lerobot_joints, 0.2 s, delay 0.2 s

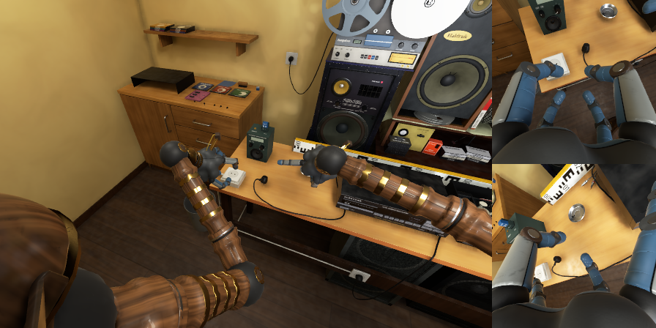R joints 26 74 -90 101 33 -73 -112, 832 36 219, 69 14 -71, -69 -14 -71, 49, tips 0 -35 179, 146 0 158, 0 34 179, -137 0 165. L joints -32 35 72 122 6 -111 75, 701 367 197, 67 -24 -71, 23 -84 50, 62, tips 0 41 179, 40 0 178, 0 -40 179, -41 0 179. Torso joints 321. Camera 115 33 814, 69 29 -66, 39 -92 0
{"right_j1.pos": 26.1, "right_j2.pos": 73.7, "right_j3.pos": -90.3, "right_j4.pos": 101.2, "right_j5.pos": 32.6, "right_j6.pos": -73.4, "right_j7.pos": -111.6, "right_grip.pos": 25, "right_thumb_x.pos": 0.0, "right_thumb_y.pos": -34.6, "right_thumb_z.pos": 178.9, "right_index_x.pos": 145.6, "right_index_y.pos": 0.0, "right_index_z.pos": 157.9, "right_middle_x.pos": -0.1, "right_middle_y.pos": 34.1, "right_middle_z.pos": 178.5, "right_ring_x.pos": -136.9, "right_ring_y.pos": 0.1, "right_ring_z.pos": 165.3, "left_j1.pos": -32.3, "left_j2.pos": 35.3, "left_j3.pos": 71.7, "left_j4.pos": 122.1, "left_j5.pos": 6.3, "left_j6.pos": -110.6, "left_j7.pos": 75.5, "left_grip.pos": 32, "left_thumb_x.pos": 0.0, "left_thumb_y.pos": 41.2, "left_thumb_z.pos": 179.0, "left_index_x.pos": 40.3, "left_index_y.pos": -0.1, "left_index_z.pos": 178.4, "left_middle_x.pos": 0.1, "left_middle_y.pos": -40.3, "left_middle_z.pos": 178.5, "left_ring_x.pos": -40.7, "left_ring_y.pos": -0.1, "left_ring_z.pos": 179.0, "t1.pos": 321.2}

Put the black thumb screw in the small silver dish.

{"done": true}
